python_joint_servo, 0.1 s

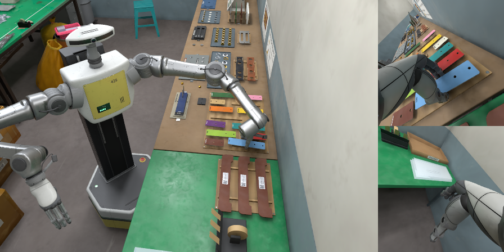R joints 6 97 -9 135 63 -59 56, 519 -427 190, 0 0 -100, 100 0 0, 104, tips 9 -10 133, 25 112 135, 7 113 135, -11 113 131. L joints 76 59 -97 53 -96 96 -41, 631 516 26, 0 0 -100, 66 -76 0, 45, tips 14 -20 134, 26 -81 136, 7 -82 135, -11 -43 67. Torso joints 657. Base. Camera 1272 -376 1139, -58 45 -68, 62 78 -2
right.servo_j([0.108, 1.690, -0.160, 2.352, 1.091, -1.026, 0.975])
right.gripper.move(0.104)
right.move_thumb(0.009, -0.010, 0.133)
right.move_index(0.025, 0.112, 0.135)
right.move_middle(0.007, 0.113, 0.135)
right.move_ring(-0.011, 0.113, 0.131)
left.servo_j([1.326, 1.028, -1.686, 0.917, -1.667, 1.678, -0.710])
left.gripper.move(0.045)
left.move_thumb(0.014, -0.020, 0.134)
left.move_index(0.026, -0.081, 0.136)
left.move_middle(0.007, -0.082, 0.135)
left.move_ring(-0.011, -0.043, 0.067)
torso.move(0.657)
base.move(0.000, 0.000, 0.000)

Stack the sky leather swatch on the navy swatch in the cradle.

right.servo_j([0.104, 1.692, -0.157, 2.354, 1.091, -1.024, 0.976])
left.servo_j([1.375, 1.105, -1.677, 1.022, -1.644, 1.748, -0.647])
left.gripper.move(0.030)
left.move_thumb(0.014, -0.033, 0.132)
left.move_index(0.025, -0.074, 0.135)
left.move_middle(0.007, -0.075, 0.134)
left.move_ring(-0.011, -0.044, 0.064)
